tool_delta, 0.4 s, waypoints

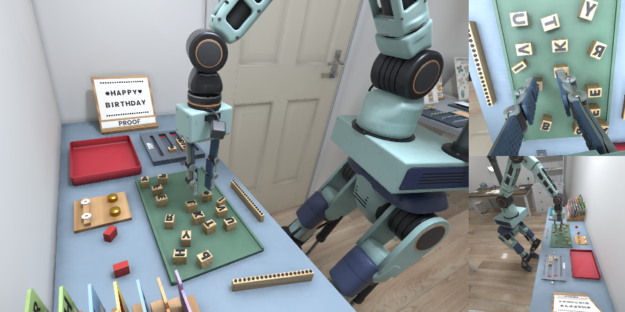R -41 349 493, 0 100 0, -79 0 -61, 30. Base. Camera 427, 4 48 87, 100 -9 0

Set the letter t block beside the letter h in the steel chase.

R566523510500501496500 B500499500
